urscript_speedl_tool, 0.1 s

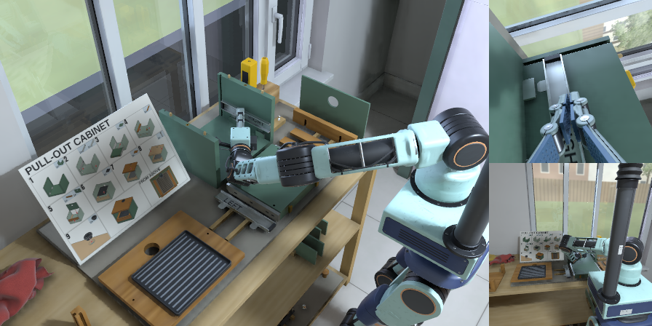R -17 1012 1326, -1 -1 100, 0 -100 -1, 2. Base. Camera 1119, 0 68 73, 100 0 0

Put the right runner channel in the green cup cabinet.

speedl(in_tool([-0.001, -0.030, -0.002, 0.19, -0.08, 0.20]), a=5)
rq_move(255)
set_base([0.000, 0.000, 0.00])
